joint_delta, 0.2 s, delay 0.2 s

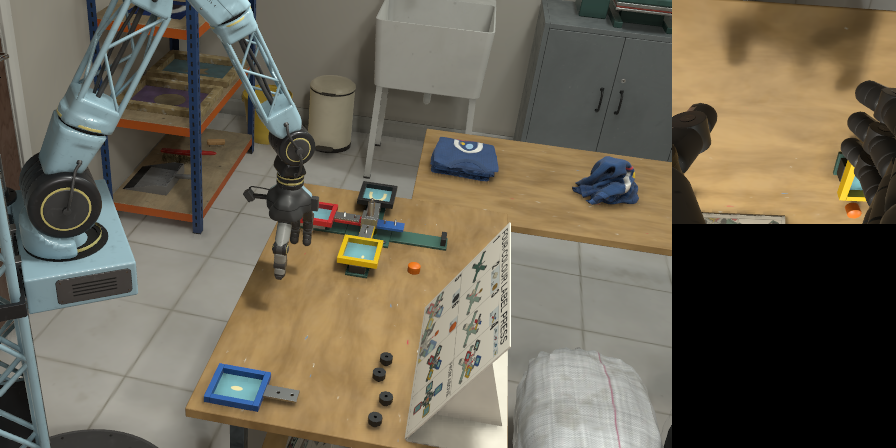R joints -2 23 -2 131 1 26 -58, 533 1 115, 0 -1 -100, 55 83 0, 122, tips 0 -74 176, 30 71 178, 0 71 178, -30 71 178. Torso joints 544. Base. Camera -28 -1409 1117, 37 77 -52, 92 -39 7

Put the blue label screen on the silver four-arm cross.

R633473499575495455374503t500499500i500502500m500501500r500502500 B500500500
